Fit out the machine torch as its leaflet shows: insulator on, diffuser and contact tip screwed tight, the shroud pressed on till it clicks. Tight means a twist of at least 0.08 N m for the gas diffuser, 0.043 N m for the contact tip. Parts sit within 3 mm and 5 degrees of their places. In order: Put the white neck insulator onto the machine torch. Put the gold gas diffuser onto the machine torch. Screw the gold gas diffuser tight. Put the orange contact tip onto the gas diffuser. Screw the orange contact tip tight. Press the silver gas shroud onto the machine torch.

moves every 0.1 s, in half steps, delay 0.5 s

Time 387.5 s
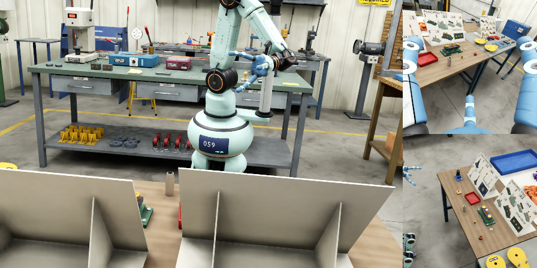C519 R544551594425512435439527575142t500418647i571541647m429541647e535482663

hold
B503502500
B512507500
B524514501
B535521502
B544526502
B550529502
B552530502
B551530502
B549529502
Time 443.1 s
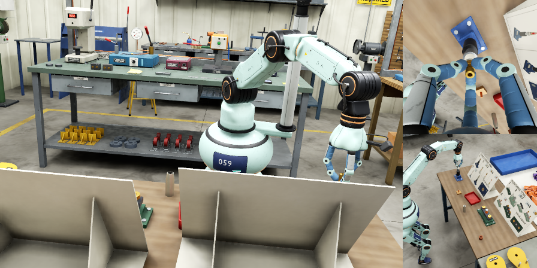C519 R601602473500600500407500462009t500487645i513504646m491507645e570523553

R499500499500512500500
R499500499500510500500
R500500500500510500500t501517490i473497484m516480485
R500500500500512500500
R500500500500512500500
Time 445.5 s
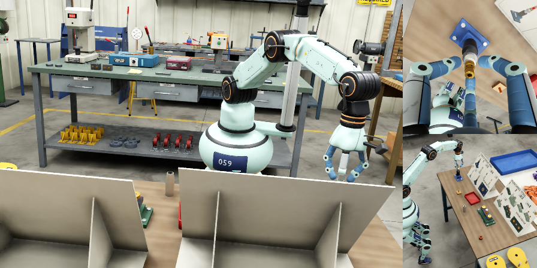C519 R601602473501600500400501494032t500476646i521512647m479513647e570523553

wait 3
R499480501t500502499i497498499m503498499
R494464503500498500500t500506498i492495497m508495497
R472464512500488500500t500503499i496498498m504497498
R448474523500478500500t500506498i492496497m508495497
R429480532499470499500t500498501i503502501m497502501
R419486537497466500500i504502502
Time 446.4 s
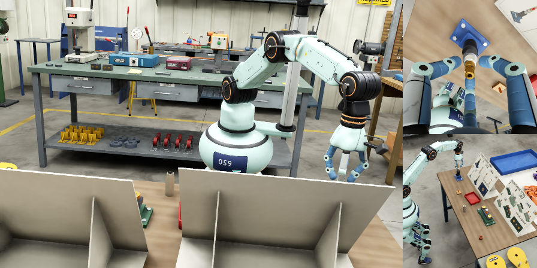C519 R601601473500600500400500494032t500476647i521512647m479513647e570523553

R415492538497464500500m495503502
R414498540497464500500
R412504541496464502500
R414510540497464503500
R418526538500464503500
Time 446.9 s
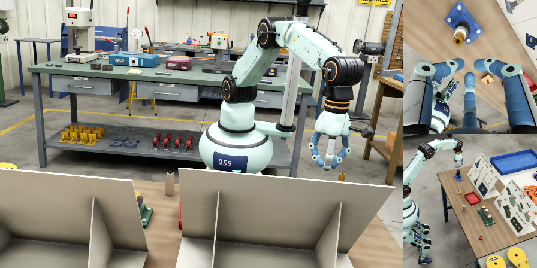C519 R589594478501600499403501475020t500481645i515509645m485509645e563513559

R425546534503464503500
R437558526503464503500
R448566523503464503500
R453568521503464503500
R457562520503468503500
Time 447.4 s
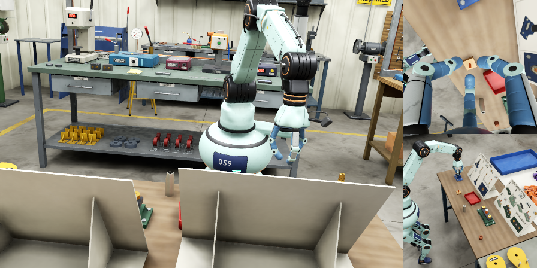C519 R565595489501600496417499444027t500478646i519511646m481511646e551500571

R467550515501476501500
R478534509501484501500
R487516505501490501500
hold
R500500500500500500500
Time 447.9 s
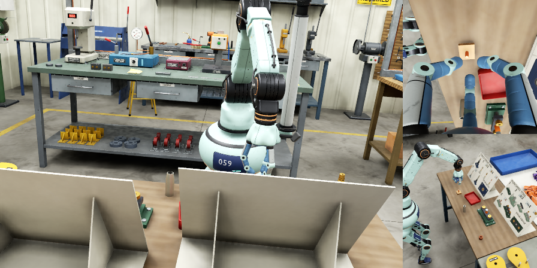C519 R549612496500600499441499419027t500478646i519511646m481511646e545500570

hold
R500504500
R503520500
R503536500
R503542500
R501540501
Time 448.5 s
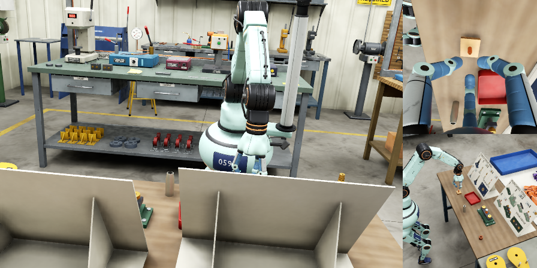C519 R545618498500600500450500413027t500478646i519511646m481511646e543502568

R501534501
R500528500
R500528500
R500526500
R500516500
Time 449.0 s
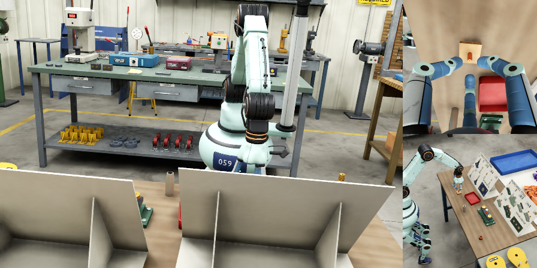C519 R545625498500600500450500413027t500478646i519511646m481511646e543505565

hold
hold
Rt500504500i496498500m504498500
hold
Rt500504500i496498500m504498500
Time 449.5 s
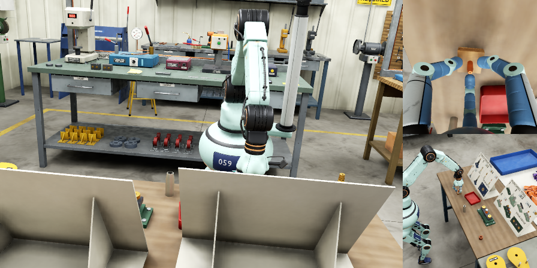C519 R545633498500600500450500413027t500478646i519511646m481511646e543508561

Rt500504500i496497500m504498500
Rt500504500i496497500m504498500
Rt500504500i496497500m504498500
Rt500504500i495498500m504497500
Rt500504500i495498500m504497500
Rt500504500i495498500m504497500
